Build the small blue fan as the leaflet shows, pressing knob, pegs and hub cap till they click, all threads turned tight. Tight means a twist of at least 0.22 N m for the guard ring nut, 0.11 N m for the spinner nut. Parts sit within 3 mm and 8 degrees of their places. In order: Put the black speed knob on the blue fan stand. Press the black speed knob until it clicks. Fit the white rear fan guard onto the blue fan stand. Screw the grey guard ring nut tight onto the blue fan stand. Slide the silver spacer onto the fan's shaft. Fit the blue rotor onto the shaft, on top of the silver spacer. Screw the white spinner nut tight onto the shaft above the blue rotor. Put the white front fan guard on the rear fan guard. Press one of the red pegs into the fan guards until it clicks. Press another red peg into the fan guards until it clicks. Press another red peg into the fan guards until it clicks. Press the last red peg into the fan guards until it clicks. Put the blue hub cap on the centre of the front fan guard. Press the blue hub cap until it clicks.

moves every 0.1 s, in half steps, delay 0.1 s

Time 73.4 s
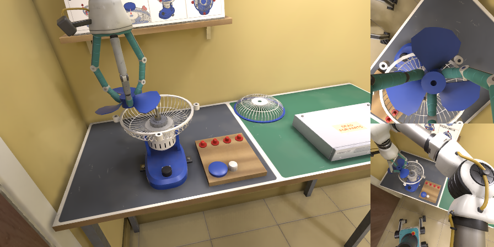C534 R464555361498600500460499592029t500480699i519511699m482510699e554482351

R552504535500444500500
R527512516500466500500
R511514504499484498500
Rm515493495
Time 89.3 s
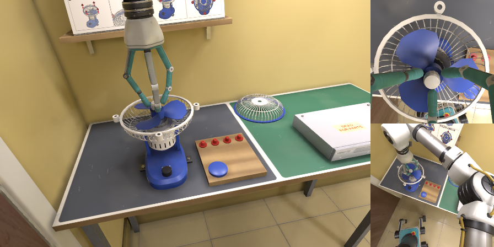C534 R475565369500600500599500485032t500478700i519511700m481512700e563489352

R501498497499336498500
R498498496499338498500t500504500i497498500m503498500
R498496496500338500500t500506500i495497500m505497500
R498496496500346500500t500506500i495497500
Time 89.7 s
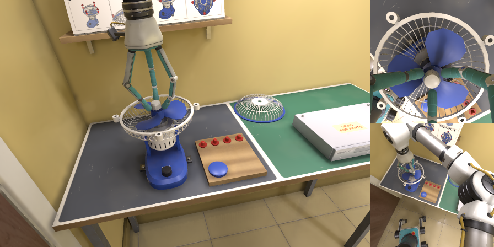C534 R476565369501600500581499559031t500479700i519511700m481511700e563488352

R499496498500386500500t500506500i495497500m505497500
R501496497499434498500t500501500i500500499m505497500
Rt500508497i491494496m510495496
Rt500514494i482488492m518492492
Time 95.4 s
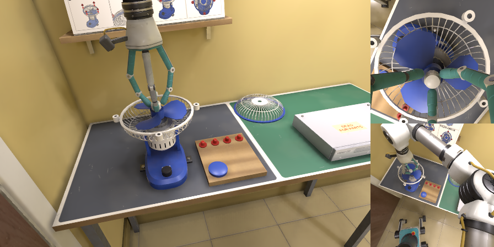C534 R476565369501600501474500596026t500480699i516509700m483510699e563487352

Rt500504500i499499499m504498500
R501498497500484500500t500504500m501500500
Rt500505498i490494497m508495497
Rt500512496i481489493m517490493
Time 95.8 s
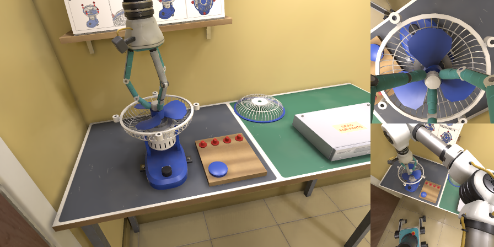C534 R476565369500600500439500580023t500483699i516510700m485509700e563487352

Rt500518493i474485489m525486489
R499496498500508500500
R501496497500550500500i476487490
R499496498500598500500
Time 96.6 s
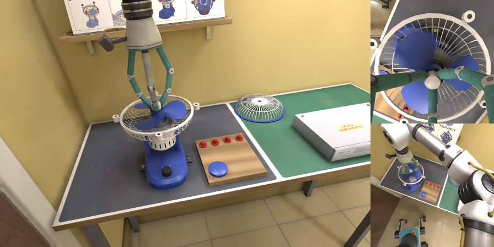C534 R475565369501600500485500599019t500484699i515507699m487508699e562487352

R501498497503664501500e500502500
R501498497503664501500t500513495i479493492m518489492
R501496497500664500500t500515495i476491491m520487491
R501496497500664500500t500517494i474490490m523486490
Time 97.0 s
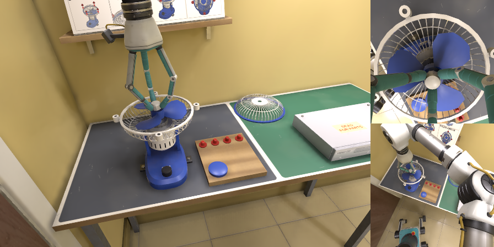C534 R475565369501600500575499566019t500484698i515507699m486508699e562488352

R501496497500664500500
R500496496502664499500i475491490
R500496496502664499500
R500496496502664499500
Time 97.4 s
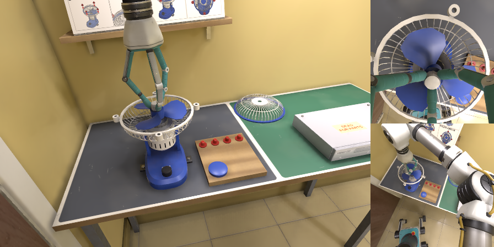C534 R475565369501600500598499482019t500484698i514507699m486508699e562489352

R502496495502664499500
R500496496502664499500
R500496496503664501500
R500496496503664501500
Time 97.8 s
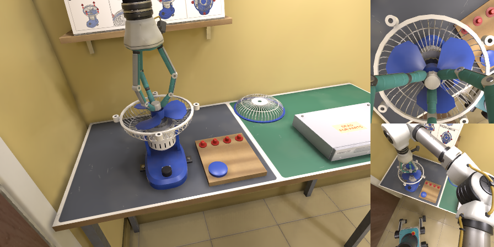C534 R475565369501600500547499412019t500484698i514507699m486507699e562490352

R500496496503662501500
R500496496500662500500
R500496496500664500500
R500496496500664500500e500502500
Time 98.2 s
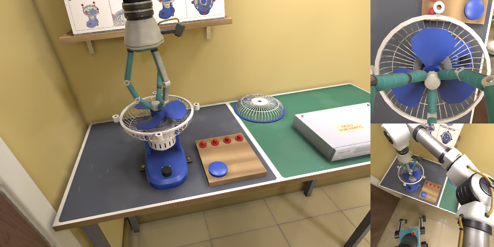C534 R475566369500600500472500404019t500484698i514507699m486508699e563492351

R500496496502664499500i475491490m524486489
R500496496502656499500t500513496i481494493m518490493
R498496496502612499500t500504499i493498498m506496498
R499496498500554500500t500499500i501500500m499500500
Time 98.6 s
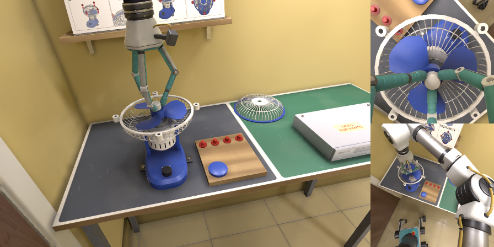C534 R476566369500600500407500462019t500484698i514508699m486508699e563493351

R499496498500474500500t500498500i501500500m499500500
R499498498500410500500t500498500i501501500m499501500
R499498498500368500500t500498500i502501500m499501500
R501498497500348500500t500497500i503501500m498502500
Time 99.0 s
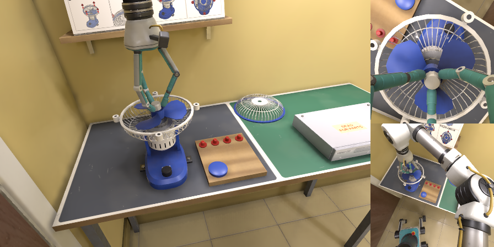C534 R475565369501600500402500478024t500482699i516509700m483509700e562493351

R501498497500342500500t500499500
R500498496500338500500t500499500i502502500m498501500
R500498496499338498500t500499501
R498498496499338498500t500498501i501501500m499501500
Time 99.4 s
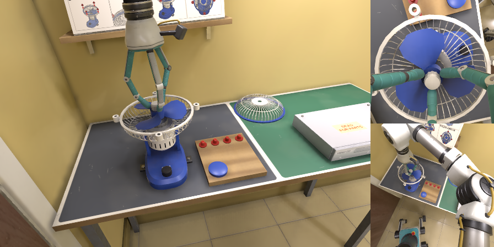C534 R476565369500600500442500419029t500480699i518510700m482510700e563491352

R499498498499338498500
R499496498498338501500
R499496498498338501500
R500496496498338501500
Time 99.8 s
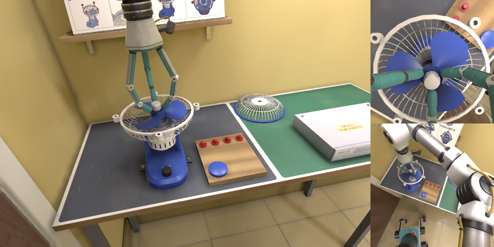C534 R475566369501600500537500407032t500478699i519511700m481511700e562490352

R500498496500338500500
R500498496500338500500
R501498497500338500500
R501498497500338500500
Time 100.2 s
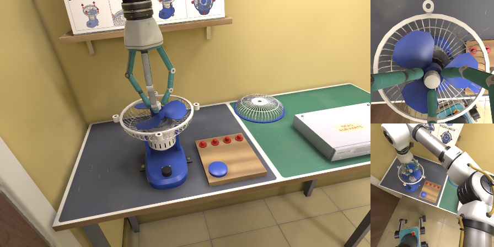C534 R475565369501600500595499470032t500478699i519511700m480511700e562489352

R499498498500338500500
R499496498500338500500
R499496498499338498500
R500496496499338498500t500503500i497499500m503498500
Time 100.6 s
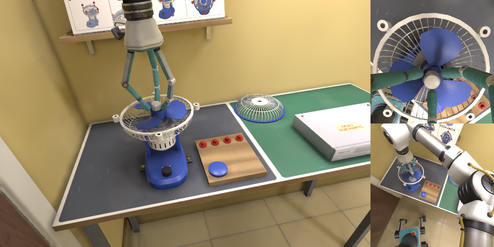C534 R475566369501600501584499555032t500478699i519511700m480511700e562488352

R500498496497336499500t500505500i495498500m505497500
R500498496498344501500t500505500i495497500
R501498497498386501500t500505500i496497500m505497500
Rt500501500i500499500m505497500
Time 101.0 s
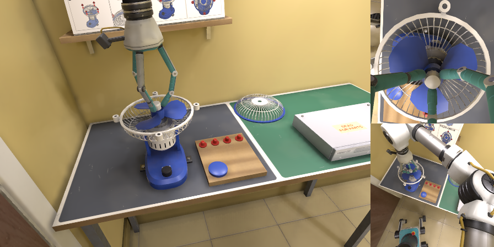C534 R475565369501600500510500599023t500482700i516510700m484509700e562487352

Rt500504499i495497498m505498498
R499498498t500511496i486492494m513494494
Rt500515494i481489492m517492492
Rt500514495
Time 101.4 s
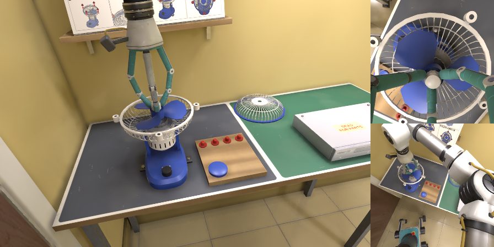C534 R476566369500600500482500598020t500483699i515509700m486507699e563487352

Ri481489492m518492493
R499496498502526499500t500516495i477487491m521490492
R499496498502574499500t500518493i475485489m524489490
R499496498502618499500
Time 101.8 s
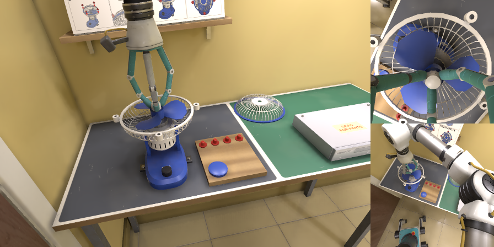C534 R476566369500600500483500598019t500484699i515509699m486507699e563487352

R499496498502646499500
R499496498503658501500t500518494
R499496498503664501500
R499496498503666501500e500502500
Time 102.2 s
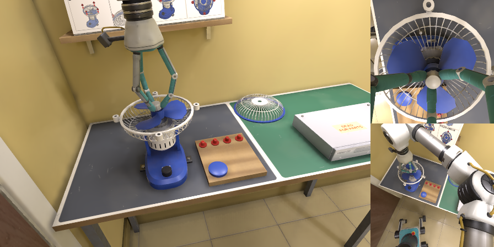C534 R476566369501600500551499586019t500485698i515509699m487506699e562488352

R500496500501666502500
R500496500500664500500
R502496499500664500500
R502496499502664499500
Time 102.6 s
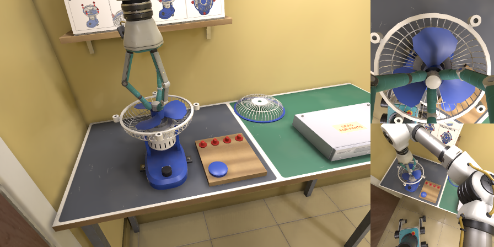C534 R475566369501600500599499514019t500485698i515509699m487506699e562489352

R502496499502666499500
R504496498502666499500m524491490
R504496498502666499500
R503496496502664499500
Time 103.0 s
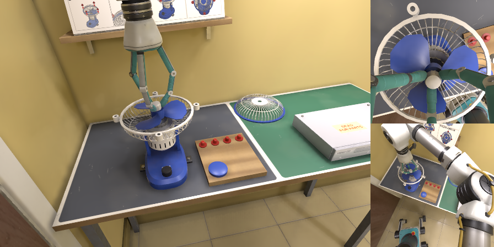C534 R475566369501600500580499440019t500485698i515509699m487507699e562490352

R503496496502664499500
R503496496502658499500
R505496496500648500500
R504496494500634500500i474488489m523488490
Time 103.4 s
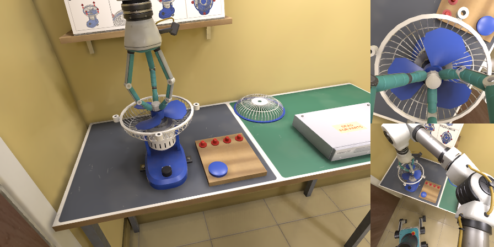C534 R475566369501600500493500400019t500485698i515508699m488508699e562491352

R502496495500618500500i472492489m522484490
R501496493500602500500i471495489m520480490
R501496493500584500500i470497489m518478490
R499496494500560500500i469499489m517476490
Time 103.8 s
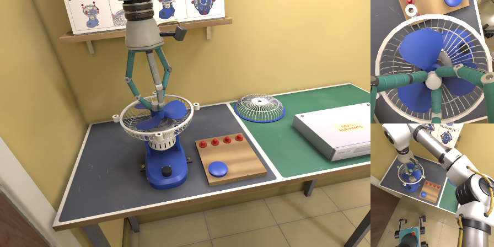C534 R476566370500600500432500427019t500486698i517503699m491514699e563493351

R499496494500536500500i468501489m516475490
hold
Rt501516494i467503489m515473489
Rt501516494i467504489m515471489
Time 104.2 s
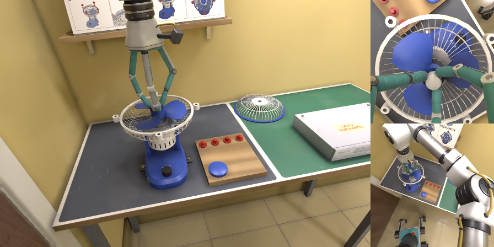C534 R476566369500600500416500446019t500486698i516502699m490514699e563493351

Rt501516494m514470489
Rt501512496i478497493m515482493
Rt500504499i492501498m504492498
Rt500499500i500501500m500501500
Ri501502500m499501500
Rt500499500i501502500m498501500
Rt500499500i501502500m498501500
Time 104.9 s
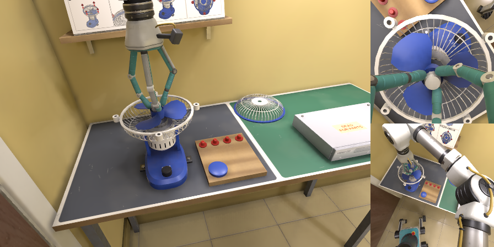C534 R476566369500600500415500447023t500483699i518502699m489515699e563493351

Rt500497500i503503500m496501500
Rm497501500
Rt500498499i502501500
Rt500499500i500503500m497498500
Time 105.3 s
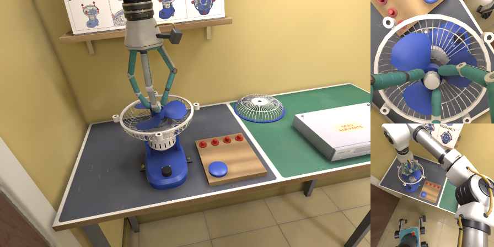C534 R475566369500600500415500447029t500480699i521505699m486516699e563493351

R501494497t500498500i499504500m496497500
R504482498502496499500t500498501i499504500m496496500
R511470504503492501500t500496501i502505501m495499501
R534468515505480502500t500491501i507506501m491503501
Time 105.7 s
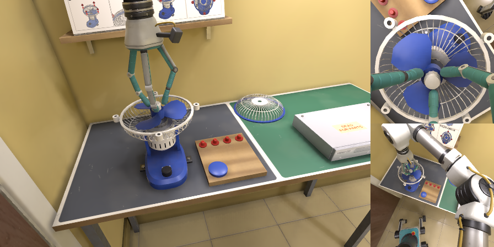C534 R476565369500600500415500447032t500478699i520510699m481513699e563493351

R560476529510468502500t500486500i512508500m488506500
R592490545512458501500t500483500i514509500m486508500e592482508
R612500555513452499500t500483500i515509500m485508500
R625508563513450499500t500483500i515509500m485509500
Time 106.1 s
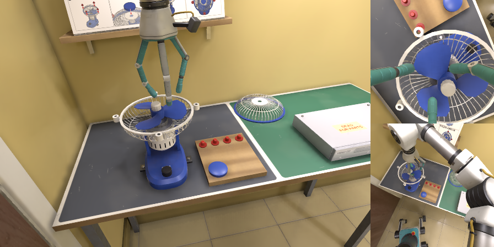C534 R485562375499600505426503433066t500460699i534520700m466520700e571490352

R628512566512452497500t500484500i515509500m484509500
R630520565512454497500t500488500i511506500
R629526563512456497500
R627540559514458496500
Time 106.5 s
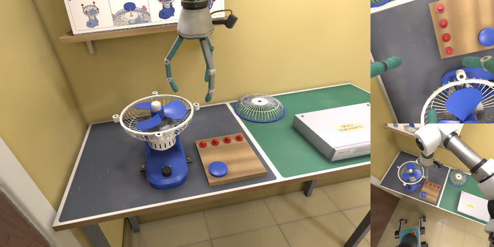C534 R503563385498599510444507418103t500442700i550529700m450529700e590489352

R625552554514462496500
R623562550515464495500
R622564549517464494500
R622564549520464495500
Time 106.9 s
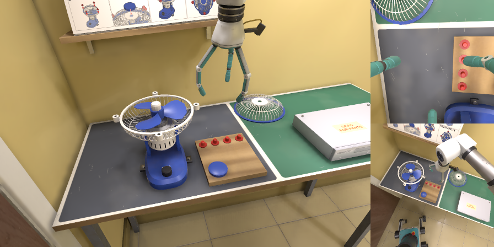C534 R526573396497598518465516407107t500440700i552530700m448530700e607490347

R622564549522464494500
R624566548522464494500
R624566548523464492500
R624566548523462492500e567494460
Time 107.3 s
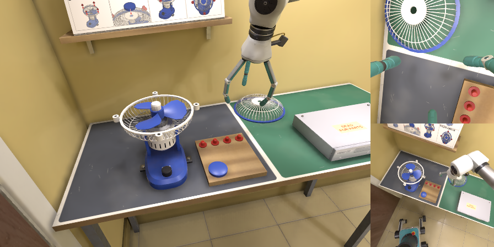C534 R545583405495596528485527405107t500440700i552530700m448530700e621490341

R619564546524462489500e556490465
R603558540524464489500e544496471
R582554530519468489500
R552548517512478492500
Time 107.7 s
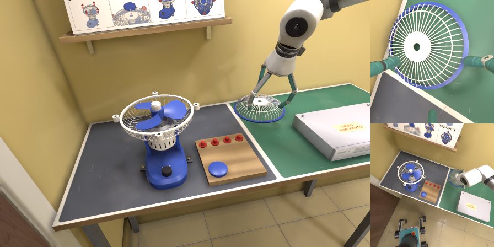C534 R563594413494592538506539408107t500440700i552530700m448530700e631489335

R527542510
R507528501501494497500
R500514500
hold
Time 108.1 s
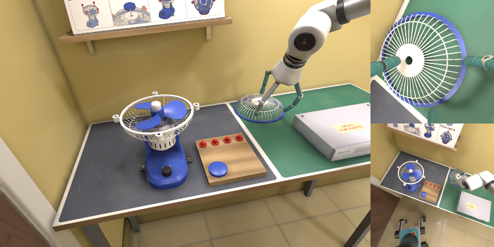C534 R568600415493591541515541410107t500440700i552530700m448530700e632491334

hold
hold
R497512499491500500500
R494526501483502497500
R495536504479502497500
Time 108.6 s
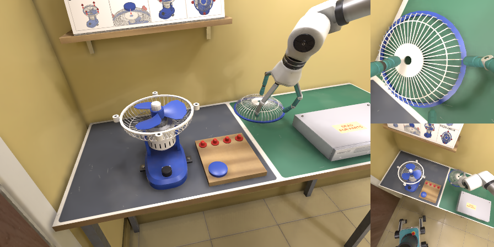C534 R568601415493592540515540410107t500440700i552530700m448530700e631491334

R494534505480500496500
R496522502486500498500
hold
hold
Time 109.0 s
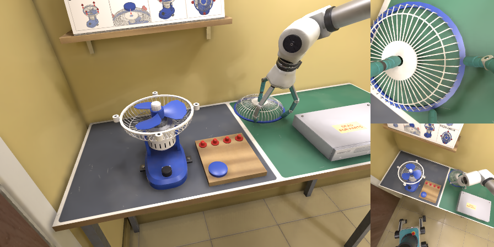C534 R568607416495595529515530406107t500440700i552530700m448530700e626495337

Rt500503500i498499500m502499500
Rt500508500i493496500m507496500
Rt500512500i490494500m510494500
Rt500499500i490494500m510494500
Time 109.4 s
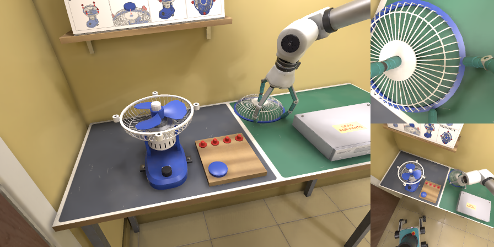C534 R567608416495596528515528405102t500443700i550529700m450529700e625495337

Rt500498500i490494500m510494500
Rt500505500i496498500m504497500
Rt500518499i490495499m508495499
Rt500527497i482489497m516489497
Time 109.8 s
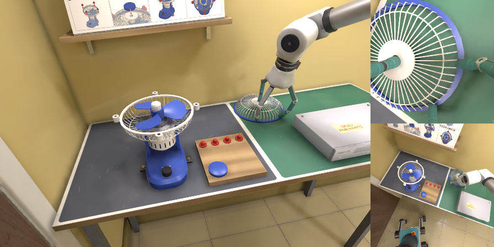C534 R567608416495596528515528405091t500441700i543525700m459524700e625495338

Rt500526497i479484496m520485496
Rt500523497i480482496m519483496
Rt500521498
Ri481482497
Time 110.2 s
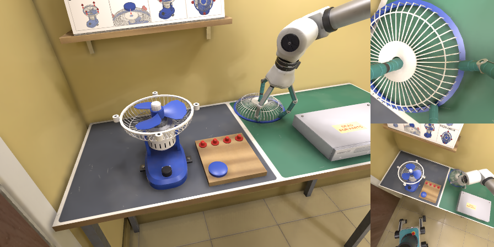C534 R567608416495596528515528405088t500446699i542526699m460525699e625495338

hold
Ri482481497m516483497
hold
R500488496m516482497
R501470493507500501500
R498444490509500500500i483481497m515482497
R491416485
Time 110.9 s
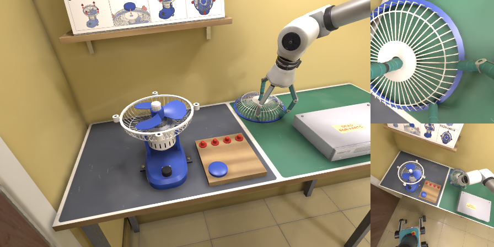C534 R567606415495596529515529406084t500446699i540525699m463523699e626495337

R477396475i486480496m511485497
R460386461
R440386448
R426392437i486480497m509485498
